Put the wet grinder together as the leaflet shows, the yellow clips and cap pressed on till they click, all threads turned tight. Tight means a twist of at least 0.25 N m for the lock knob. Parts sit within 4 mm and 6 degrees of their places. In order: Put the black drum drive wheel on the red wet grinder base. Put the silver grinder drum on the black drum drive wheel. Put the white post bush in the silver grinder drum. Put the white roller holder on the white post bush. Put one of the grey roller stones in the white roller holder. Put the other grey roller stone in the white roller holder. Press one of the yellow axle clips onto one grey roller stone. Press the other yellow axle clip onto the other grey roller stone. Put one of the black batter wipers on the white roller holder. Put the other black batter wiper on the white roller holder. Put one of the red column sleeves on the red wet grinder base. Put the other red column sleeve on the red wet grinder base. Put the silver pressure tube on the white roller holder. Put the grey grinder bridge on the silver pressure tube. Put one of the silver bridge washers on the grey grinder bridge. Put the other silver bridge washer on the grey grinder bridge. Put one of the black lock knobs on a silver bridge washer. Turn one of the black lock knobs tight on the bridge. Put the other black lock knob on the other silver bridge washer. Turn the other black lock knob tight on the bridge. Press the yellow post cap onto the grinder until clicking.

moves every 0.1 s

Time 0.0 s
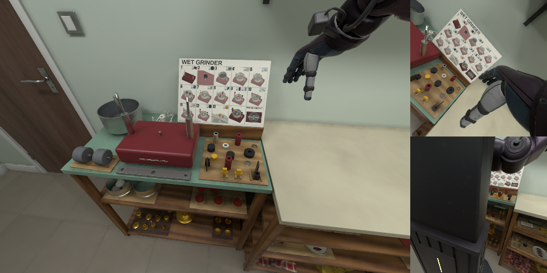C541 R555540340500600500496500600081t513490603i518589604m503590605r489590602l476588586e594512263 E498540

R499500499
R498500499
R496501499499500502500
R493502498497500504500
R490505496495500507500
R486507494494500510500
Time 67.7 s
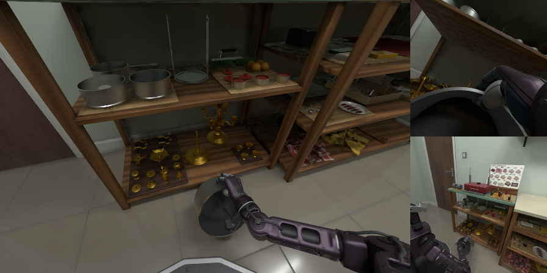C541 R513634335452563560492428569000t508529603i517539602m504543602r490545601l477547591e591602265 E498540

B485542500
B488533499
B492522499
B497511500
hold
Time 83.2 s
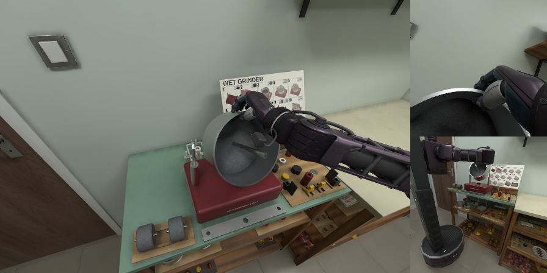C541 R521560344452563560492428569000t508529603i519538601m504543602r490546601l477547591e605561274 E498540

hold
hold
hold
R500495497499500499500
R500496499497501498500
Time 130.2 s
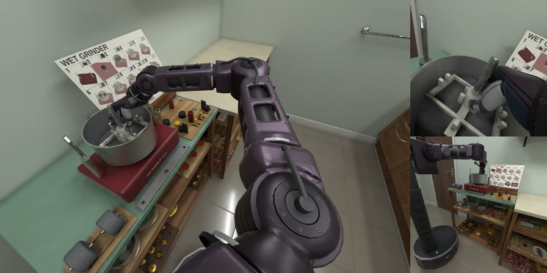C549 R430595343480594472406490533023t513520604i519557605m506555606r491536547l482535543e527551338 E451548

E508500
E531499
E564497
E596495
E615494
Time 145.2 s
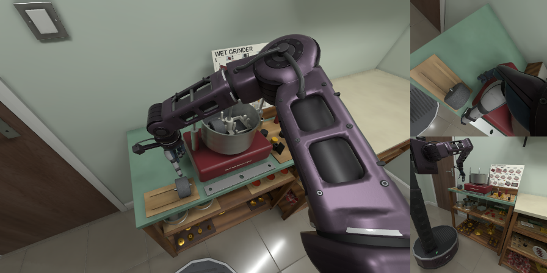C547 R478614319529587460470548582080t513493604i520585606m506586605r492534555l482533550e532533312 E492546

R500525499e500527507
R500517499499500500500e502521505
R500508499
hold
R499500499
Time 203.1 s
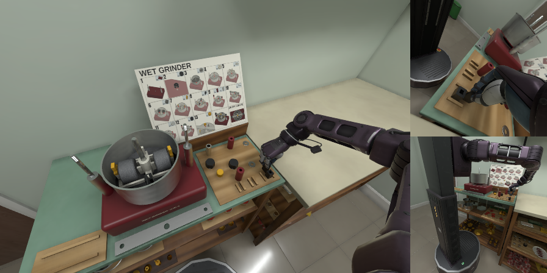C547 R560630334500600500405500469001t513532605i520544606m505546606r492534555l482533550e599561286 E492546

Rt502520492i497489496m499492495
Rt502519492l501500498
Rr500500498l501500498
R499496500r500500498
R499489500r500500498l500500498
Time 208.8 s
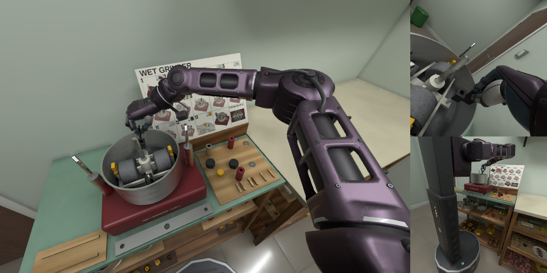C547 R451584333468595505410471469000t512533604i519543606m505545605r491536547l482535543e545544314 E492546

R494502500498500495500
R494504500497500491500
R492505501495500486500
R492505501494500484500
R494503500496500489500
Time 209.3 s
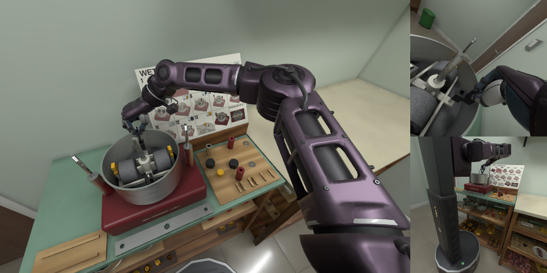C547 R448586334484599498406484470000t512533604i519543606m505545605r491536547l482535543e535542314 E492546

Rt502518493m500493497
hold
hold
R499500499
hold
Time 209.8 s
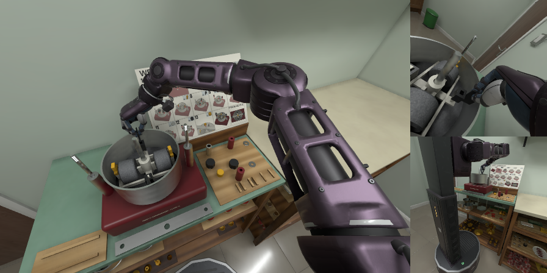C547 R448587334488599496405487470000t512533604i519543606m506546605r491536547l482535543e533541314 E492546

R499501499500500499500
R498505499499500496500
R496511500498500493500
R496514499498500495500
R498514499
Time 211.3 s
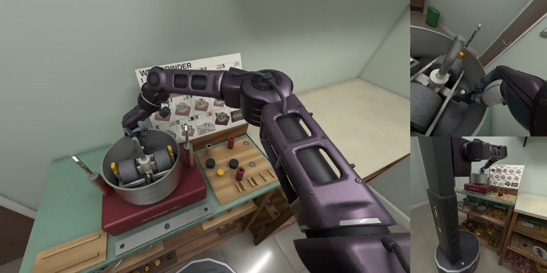C547 R447594334495600494404493472000t512533604i519543606m505546605r491536547l482535543e528545314 E492546

R501499499500504501500
hold
hold
R499500499
hold
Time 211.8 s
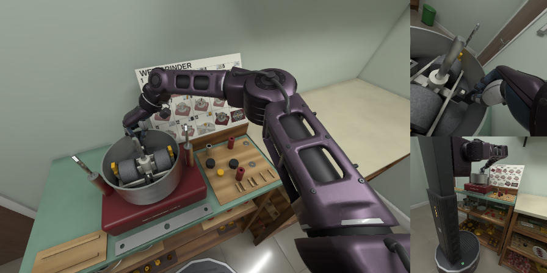C547 R448594334494600494403493475000t512533604i519543606m505546605r491536547l482535543e530544314 E492546

Ri499490496
hold
Rt503514495i498492497m499494497
Rt500505499i498497499m500498499
Rt500499500i498501500m500501500
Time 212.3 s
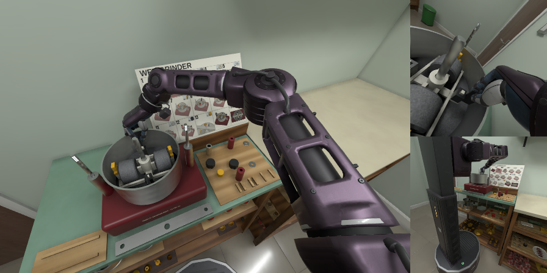C547 R448594334494600494403493475000t512532605i520544606m505546605r491536547l482535543e530544314 E492546

Rt500497500i499504500m500503500
Rt500495500i499505500m500505500
Rt500493499i500512500m500507500r500500503l500500502
Rt500496500i500507500m500504500r500499503l500499503
Ri500503500r500498506l501498505
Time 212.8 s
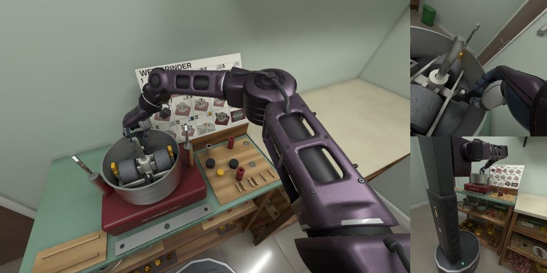C547 R448594334494600494403493475015t512525605i519554606m505553605r491535550l482534545e530544314 E492546

Rr500500503l500499503
Rr500500503
Ri501499499l500500501
Rr500500502l501500501
Rl501500501
Rr500500501l500500501
R499495499t500489499i500512500m500513500l500500501
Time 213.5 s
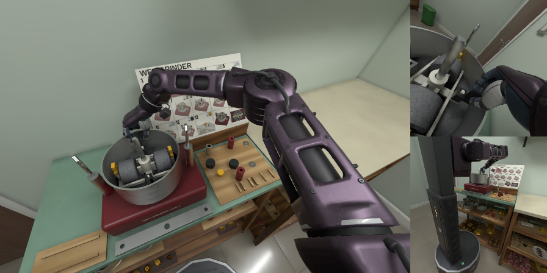C547 R448594334494600494403493475014t512525605i520552605m505553605r491535554l482533549e530544314 E492546

R499488499t500488500i500513501m500517500r500499501l500500501
R500477502i500510500m500516499
R502465507500501499500m499511499
R513466516m500501500
R529478528501500499500m500496501
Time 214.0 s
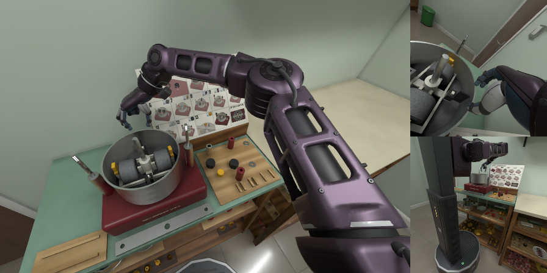C547 R451581339495600494403493476041t512513605i520565605m505570605r491534555l482533550e530539313 E492546

R546497533501500499500m500494501e522503502
R556514527501500499500e535507503
R561523516501501498500e547509501
R563527505502501498500e556512498
R562528497e557510493
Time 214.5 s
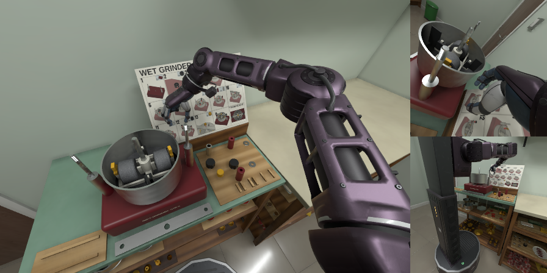C547 R481589349496600497403496477039t512513605i520565605m505565605r491534555l482533550e549543313 E492546

R561529491501500498500
R560529486501500498500
R559528482501500498500
R558528477e551509476
R556528473501500498500
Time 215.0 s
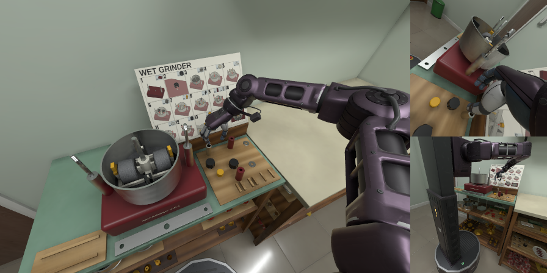C547 R511604340498600499403498477039t512513605i520565605m505565605r491534555l482533550e577548305 E492546

R552527471
R546527471500501498500
R538526473500501499500
R528525477500500499500
R518522484
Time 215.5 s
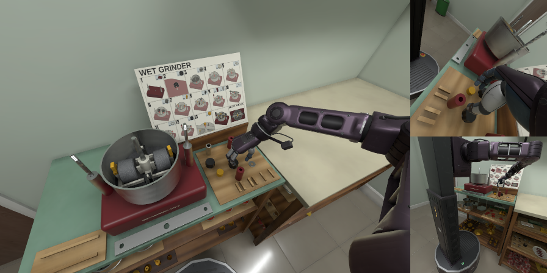C547 R531618328500600500402500478039t512513605i520565605m505565605r491534555l482533550e595554290 E492546

R509518491500500499500
R503512496
hold
hold
hold
R498504500
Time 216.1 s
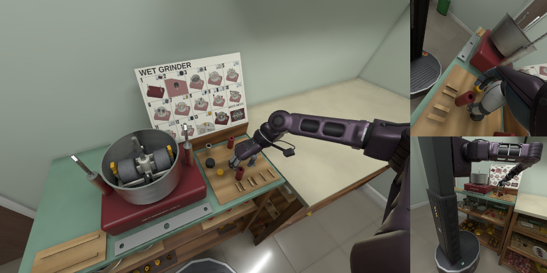C547 R533622326501600500402501478039t512513605i520565605m505565605r491534555l482533550e597556289 E492546

R498509500e498502502
R499515499500499500500e497504503
R499517499e498505502
R499516499e498506502
R499511500
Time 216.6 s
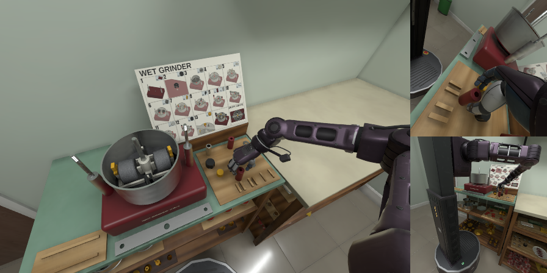C547 R533629326500600500403500477039t512513605i520565605m505565605r491534555l482533550e596559290 E492546

hold
hold
hold
Rt501506500i500494500m500494500
Rt501512500i500488500m500488500
R499500499t500512500i500488500m500488500
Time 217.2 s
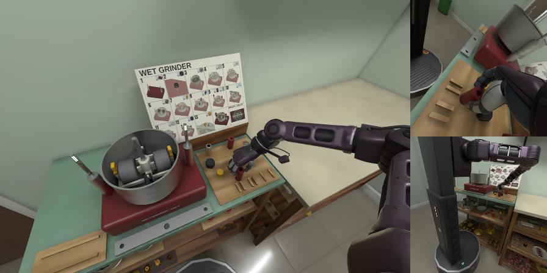C547 R533630327500600500403500477028t513518605i520559605m505559606r491534555l482533550e595559290 E492546

Rt500504499i499499500m500498499
Rt500508497i499499499m500498498r500500498l501500499
Rt501513496i499497498m500496497l501500498
Ri499494498m500494498r500500497
Rm500493498l500500498
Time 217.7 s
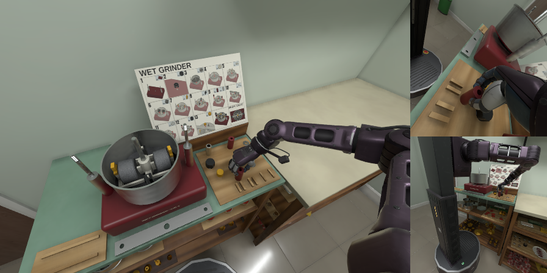C547 R533631327500600500403500477021t513523604i520556605m505557605r492534553l482533548e595559290 E492546

R499498499r500500498l500500498
R499492499r500500498
R499485499r500500498l501501498
R499473500
R497462499500501500500r500500498l500500498
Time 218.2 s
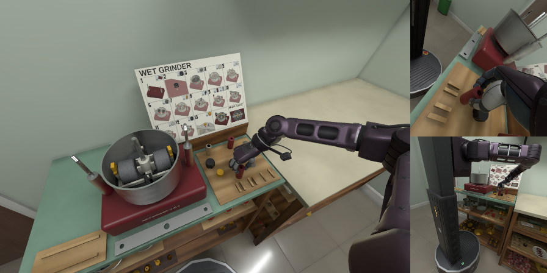C547 R533625327500600500403500477020t513523604i520556605m505556605r492534550l483534545e596557289 E492546

R494451499e504480495
R490443499500502500500e502475496
R484439500500502500500r500501498l500501499
R477440500500502500500
R471443500
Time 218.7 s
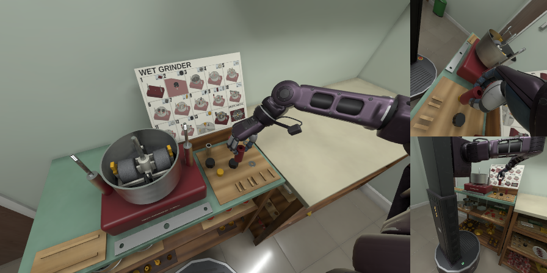C547 R527596327500600501402500480020t513523604i520556605m505556605r492534548l482534543e596546289 E492546

R466447501499502500500e482474513
R461449501499502500500e477471515
R457451501500502500500r500501500l500501500e472471516
R455454501500502500500e469473516
R453456501500502501500e466474515
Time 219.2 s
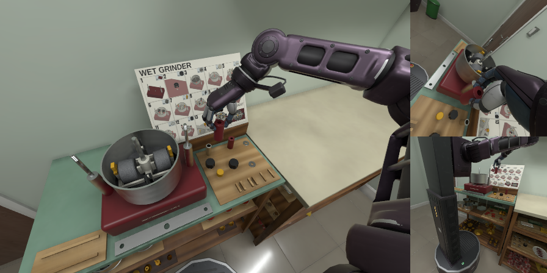C547 R507571328501600500401501484020t513523604i520556605m505556605r492535548l482535543e583532297 E492546

R455462501e466476512
R458467500500501500500t500511497r499501499
R465477500500502500500
R471486500
R482497500
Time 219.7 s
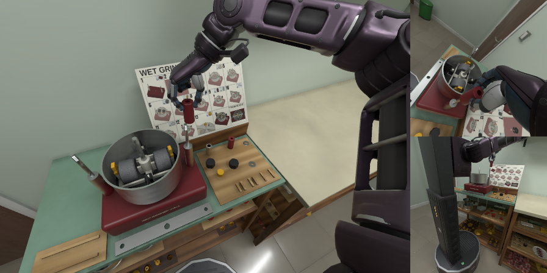C547 R488557328500600500401500486020t513523604i520556605m505556605r491536547l482535543e567523302 E492546

R491505499
R497507499
hold
hold
hold
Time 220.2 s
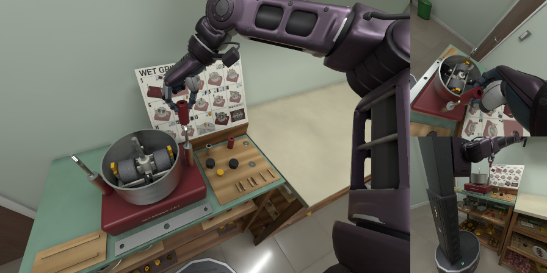C547 R486559329500600500401500486020t513523604i520556605m505556605r491536547l482535543e566523303 E492546

R499501498501500500500
R500504499501500501500
R500505499
R500506499
R499507499
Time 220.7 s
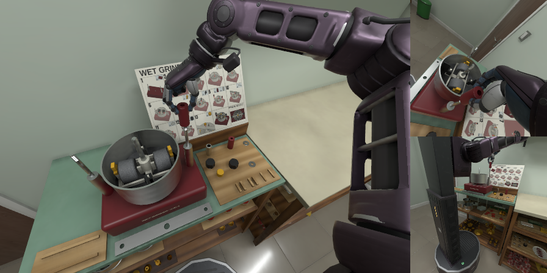C547 R486561329499600501401499486020t513523604i520556605m505556605r491536547l482535543e567524303 E492546

R499509499
R499512499
R499516499e502504501
R499522499e502506502
R499526498e502509503
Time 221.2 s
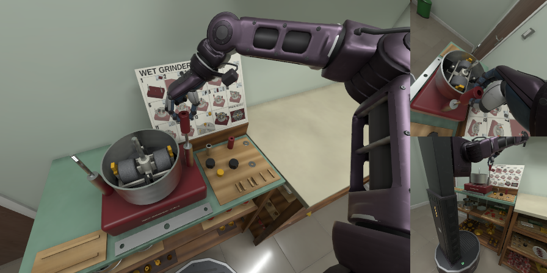C547 R486568329499600501401499486020t513523604i520556605m505556605r491536547l482535543e568527304 E492546

R499528499e502512504
R499528499e502512504
R499525499
R499520498
R499514499
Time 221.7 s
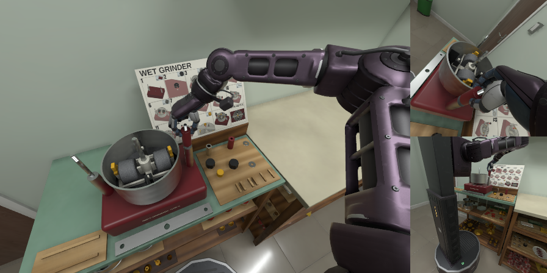C547 R486582329499600501401499486020t513523604i520556605m505556605r491536547l482535543e569533306 E492546

R499508499
R499504499
hold
hold
hold
R499499499t500505499i500498500m500497499
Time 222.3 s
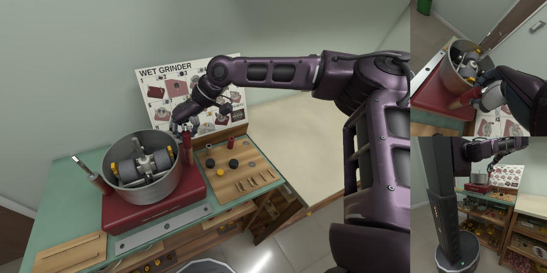C547 R486584329499600501401499486020t513523604i520556605m505556605r491536547l482535543e569534306 E492546

R499498499t501500500i500499500m500499500
Rt500498500i500502500m500502500
R499497499t500496500i500504500m500504500
R499492498t500492500i500509500m500508500r500500501l500500501
R499484498i500507500r501497503l501498504
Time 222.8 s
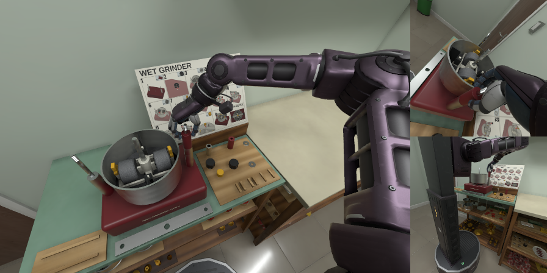C547 R486583329499600501401499486030t513518604i520561605m505561605r491536547l481535543e569534306 E492546

R500472499r500498505l500499503
R501465502500502500500r500499503l501498504e499483494
R506477518499511501500r500500502l500499503e501488495
R513496534498521502500r500500502e506498496
R519514541497528503500e511506497
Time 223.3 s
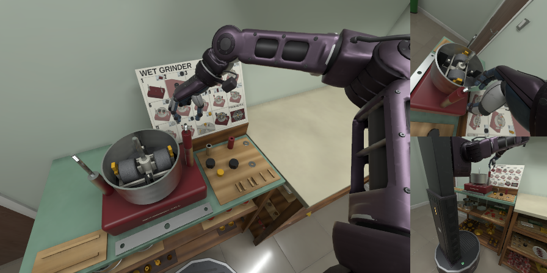C547 R489572336498600499400498501039t513513604i520565605m505565605r492534552l482533548e570529304 E492546

R521523538496530503500r500500502l501500501e512507497
R521527532496531503500r500500502e512505496
R521527528497532503500e511502495
R521527524498532503500l500500501e510499494
R522527522497531504500r500500501e507497495
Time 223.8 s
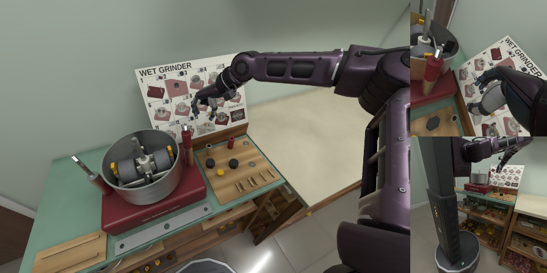C547 R500585352491599496415494553039t513513604i520565605m505565605r492534555l482533550e575531302 E492546

R523527520497531504500e506501497
R523528519497531503500e507506498
R524529517497531503500e509515500
R525529516497531503500e511523501
R527531514497532503500e514531500
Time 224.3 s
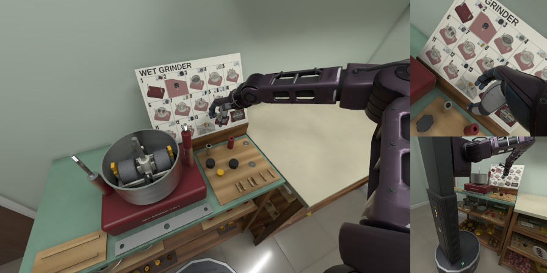C547 R512599362482598497455495589039t513513604i520565605m505565605r492534555l482533550e579536301 E492546

R529533513497532503500
R529533510498529503500
R527532506498526503500
R523530502498521502500
R518527499498517501500
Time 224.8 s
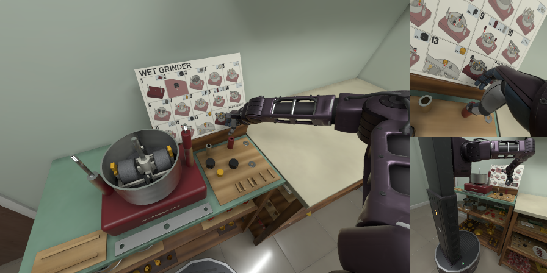C547 R526615367476597501501499600039t513513604i520565605m505565605r492534555l482533550e583548301 E492546

R511521498499511501500
R504515498500506500500
R500507499
hold
R499499499500500500500
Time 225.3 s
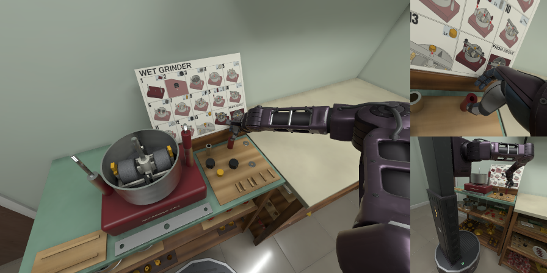C547 R529622367476597503512500599039t513513604i520565605m505565605r492534555l482533550e584553301 E492546

hold
hold
R500504499
R500509499
R499515498e496506503
R499516498
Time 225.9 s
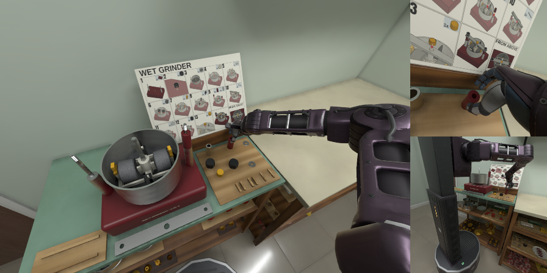C547 R529627367476597503512500599039t513513604i520565605m505565605r492534555l482533550e583554301 E492546

R499514499500501500500
R499510499
R499505499
R499501499
hold
hold
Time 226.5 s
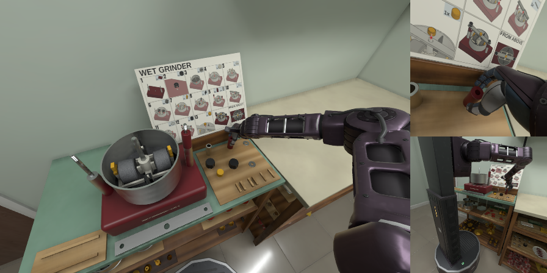C547 R529630367476597503513500599039t513513604i520565605m505565605r492534555l482533550e582557302 E492546

Rt500512500i500489500m500488500
hold
Rt500511500i500489500m500489500
Rt500503499i499500500m500499499
Rt500508498i499500500m500497498r500500498l500500498
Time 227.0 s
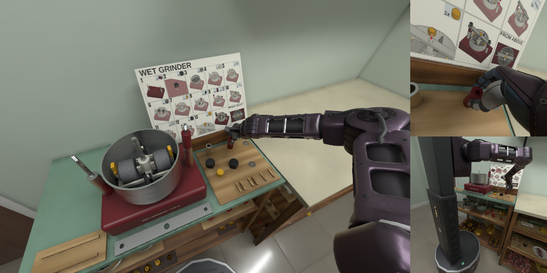C547 R529630367476597503513500599023t513521605i520556605m505556606r492534555l482533550e582557302 E492546

Rt501512496i499497498m500495497l501500498
Rr500500497
Rt501512497i500493498m500492497l501500498
R499495499r500500498
R499488499500499500500i499494499r500500498l500500498
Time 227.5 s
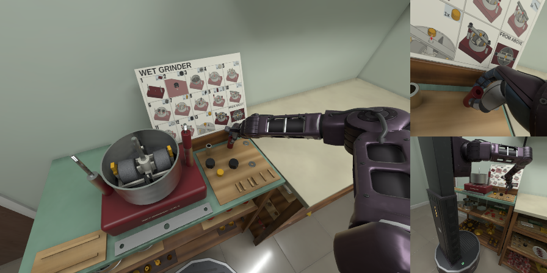C547 R529629367476597503513500599020t513523604i520555605m506556605r492533552l483533547e582557302 E492546

R498477499500498500500i499495499r500500498l500500498
R496464499500496500500
R489453498500493500500m499493498r500500498l500500498e503472496
R480445496500491500500e499467497
R469443493500489500500e493469500
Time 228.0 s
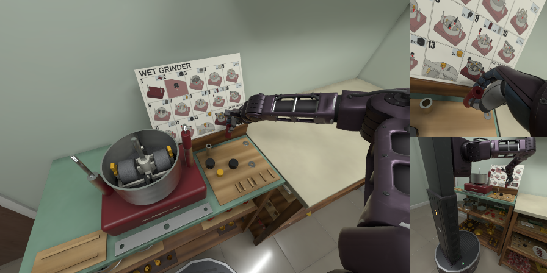C547 R524609366475597501502500600020t513523604i520555605m505556605r492533549l482533544e583546300 E492546

R460447489500488500500r500501499l500501499e488471502
R452452485500486500500
R448457481500486500500
R446463478500486500500
R445466475500485500500t500512497r500501499l500501499e474480507
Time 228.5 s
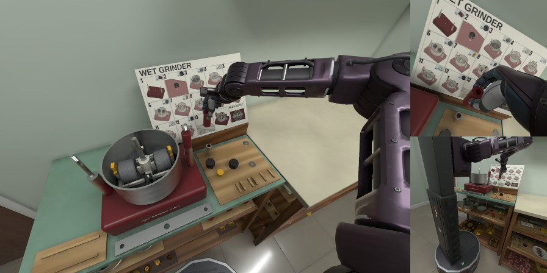C547 R499587357476597495478500598020t513523604i520555605m505556605r492534548l482534544e574534303 E492546

R445469473500484500500e471481507
R445471471500484500500e470482506
R445473470500484500500e468483505
R445474468500485500500r499501499
R445475466500485500500
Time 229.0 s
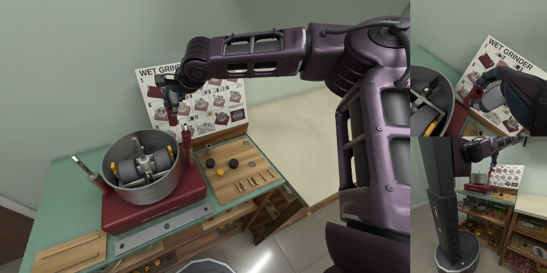C547 R475574344479597489455500589020t513523604i520555605m505556605r492535547l482535543e558524306 E492546

R445476464500484501500
R446477463500485501500e462489501
R447478462500486500500e460488498
R447479460500486500500e458489496
R447480458500486501500e457491494
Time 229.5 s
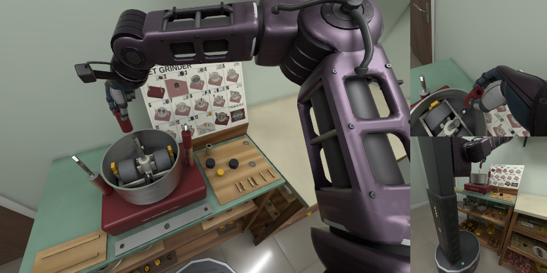C547 R445562324483597483431500573020t513523604i520555605m505556605r491536547l481535543e538518306 E492546

R451482458500488501500
R457485460500490500500
R464490463500492500500
R471495468500494501500
R481500476500496501500
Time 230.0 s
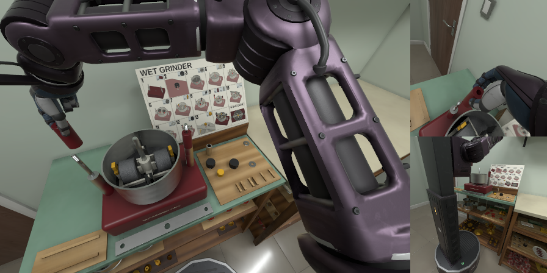C547 R426556305485597481421500562020t513523604i520555605m505556605r491536547l481535543e520516302 E492546

R490506486
R496507494500499500500
hold
R500501499
hold
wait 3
